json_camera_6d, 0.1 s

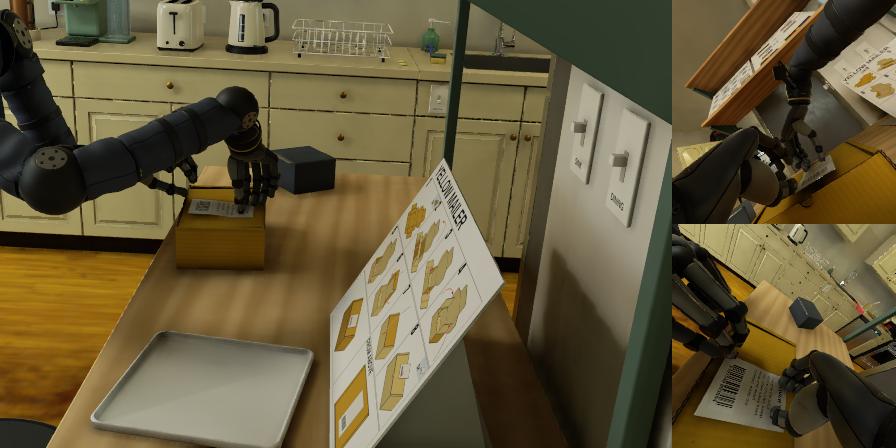R -166 -40 1417, -5 93 36, 18 -34 92, 30, tips 15 25 124, 21 70 125, 4 69 125, -12 72 122, -28 74 109. L -274 -75 1419, 80 54 26, -60 76 25, 16, tips 15 -31 125, 23 -62 126, 6 -62 125, -10 -40 66, -22 -39 60. Base. Camera 1425, 5 -93 -35
{"right": {"position": [-0.166, -0.040, 1.417], "rotation": [-0.983, -0.107, 0.148, 0.176, -0.343, 0.923], "gripper": 0.030, "thumb": [0.015, 0.025, 0.124], "index": [0.021, 0.070, 0.125], "middle": [0.004, 0.069, 0.125], "ring": [-0.012, 0.072, 0.122], "little": [-0.028, 0.074, 0.109]}, "left": {"position": [-0.274, -0.075, 1.419], "rotation": [0.057, 0.355, -0.933, -0.599, 0.760, 0.253], "gripper": 0.016, "thumb": [0.015, -0.031, 0.125], "index": [0.023, -0.062, 0.126], "middle": [0.006, -0.062, 0.125], "ring": [-0.010, -0.040, 0.066], "little": [-0.022, -0.039, 0.060]}, "base": [0.000, 0.000, 0.000]}

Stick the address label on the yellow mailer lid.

{"right": {"position": [-0.166, -0.030, 1.419], "rotation": [-0.983, -0.115, 0.144, 0.175, -0.340, 0.924], "gripper": 0.032, "thumb": [0.015, 0.023, 0.125], "index": [0.021, 0.071, 0.125], "middle": [0.004, 0.071, 0.126], "ring": [-0.013, 0.072, 0.122], "little": [-0.028, 0.074, 0.109]}, "left": {"position": [-0.272, -0.073, 1.419], "rotation": [0.058, 0.356, -0.933, -0.599, 0.760, 0.252], "gripper": 0.016, "thumb": [0.015, -0.030, 0.125], "index": [0.023, -0.062, 0.126], "middle": [0.006, -0.062, 0.125], "ring": [-0.010, -0.040, 0.066], "little": [-0.022, -0.040, 0.059]}, "base": [0.000, 0.000, 0.000]}
